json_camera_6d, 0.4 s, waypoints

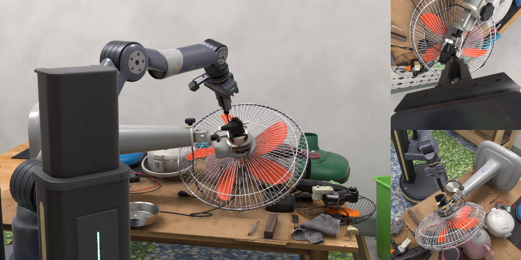R 95 -82 1789, 19 64 74, -66 -47 58, 21. Camera 683, 1 -98 -22
{"arm": {"position": [0.095, -0.082, 1.789], "rotation": [-0.724, 0.604, -0.333, -0.663, -0.474, 0.580], "gripper": 0.021}}

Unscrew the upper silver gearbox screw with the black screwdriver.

{"arm": {"position": [0.095, -0.079, 1.792], "rotation": [0.141, 0.732, -0.667, -0.972, 0.229, 0.046], "gripper": 0.000}}
